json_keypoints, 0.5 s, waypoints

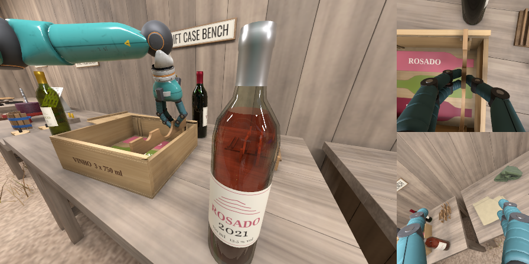R 290 -305 510, 87 24 -43, 4 -91 -42, 126, tips 0 -75 146, 12 74 147, -12 74 147. L 429 431 126, 26 19 -95, 40 -91 -8, 3, tips 0 12 145, 12 -8 147, -12 -7 146. Base. Head 44 21. Camera 174 65 255, 67 65 -35, 70 -72 0
{"right": {"points": [184.9, -334.1, 560.9, 286.2, -239.0, 540.5, 292.8, -371.2, 478.8], "thumb": [0.0, -74.9, 145.6], "index": [11.5, 73.6, 146.7], "middle": [-11.5, 73.6, 146.7]}, "left": {"points": [398.2, 408.1, 239.6, 433.9, 421.0, 125.2, 424.9, 441.6, 126.9], "thumb": [0.0, 12.0, 145.4], "index": [11.5, -7.9, 146.5], "middle": [-11.5, -7.3, 146.4]}, "base": [0.0, 0.0, 0.000], "head": [0.771, 0.358]}

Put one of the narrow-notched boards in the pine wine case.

{"right": {"points": [185.7, -333.6, 561.0, 287.0, -238.5, 540.6, 293.5, -370.7, 478.9]}, "left": {"points": [397.0, 406.8, 208.7, 434.7, 422.4, 95.4, 426.7, 440.6, 97.0], "thumb": [0.0, -4.1, 137.9], "index": [11.5, 5.1, 140.6], "middle": [-11.5, 3.0, 141.8]}, "base": [0.0, 0.3, 0.000], "head": [0.769, 0.358]}
